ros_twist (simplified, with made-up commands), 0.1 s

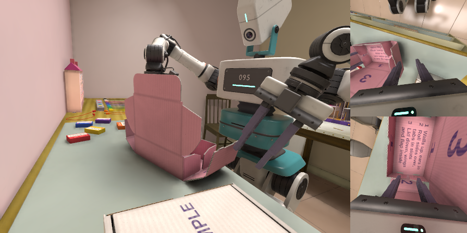R 471 -129 888, 1 0 -100, 98 17 1, 57. L 399 218 911, 24 -36 -90, -16 90 -40, 50. Base. Camera 767 433 1072, -56 -80 -21, -82 56 6

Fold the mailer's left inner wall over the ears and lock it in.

right_twist: {linear: {x: 0.000, y: 0.000, z: 0.000}, angular: {x: 0.00, y: 0.00, z: 0.00}}
right_gripper: {position: 0.058}
left_twist: {linear: {x: 0.017, y: -0.089, z: -0.079}, angular: {x: -0.28, y: -0.03, z: -0.01}}
left_gripper: {position: 0.050}
cmd_vel: {linear: {x: 0.000, y: 0.000}, angular: {z: 0.00}}
